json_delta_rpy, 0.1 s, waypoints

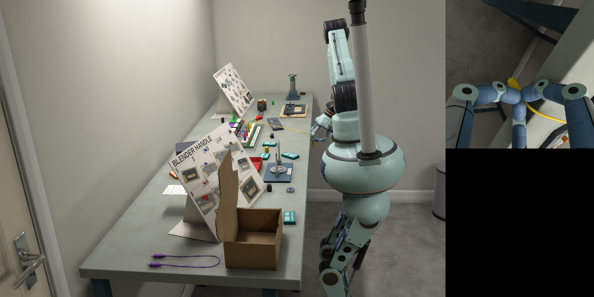R 135 -388 833, 52 3 -86, 86 -2 52, 3, tips 0 -7 130, 9 4 131, -10 5 131. Base. Camera 72 1833 1629, 22 -91 -34, -97 -21 -9

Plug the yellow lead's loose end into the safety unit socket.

{"arm": {"position": {"x": -1.0, "y": 0.2, "z": 13.0}, "grip": 0.00, "thumb": {"thumb_x": 0.0, "thumb_y": 2.5, "thumb_z": -1.4}, "index": {"index_x": -7.9, "index_y": -3.1, "index_z": -5.3}, "middle": {"middle_x": 8.0, "middle_y": -4.0, "middle_z": -5.0}}, "base": {"forward": 0.1, "left": 0.0, "turn_left": 0.0}}
